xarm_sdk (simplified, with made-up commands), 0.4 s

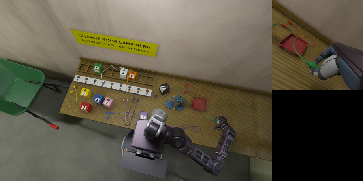R 317 -522 152, 11 10 -99, 99 -12 10, 3, tips 15 26 104, 15 47 106, 6 38 52, -9 35 47, -18 35 43. Base. Camera -49 38 1387, 36 10 -93, 22 -97 -1
arm.set_servo_cartesian([317.4, -522.3, 151.8, 174.5, -6.4, 83.6])
arm.set_gripper_position(37)
arm.move_thumb(14.7, 26.5, 104.3)
arm.move_index(15.1, 47.1, 105.7)
arm.move_middle(5.6, 38.0, 52.3)
arm.move_ring(-8.8, 35.0, 47.3)
arm.move_little(-18.2, 34.7, 42.9)
base.move(0.0, 0.0, 0.0)

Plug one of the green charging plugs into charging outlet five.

arm.set_servo_cartesian([318.4, -548.4, 93.7, 174.3, -4.4, 87.4])
arm.set_gripper_position(0)
arm.move_thumb(16.8, 47.9, 96.0)
arm.move_index(17.0, 26.4, 95.6)
arm.move_middle(5.6, 37.5, 53.0)
arm.move_ring(-9.0, 35.2, 47.1)
arm.move_little(-17.7, 33.9, 43.5)
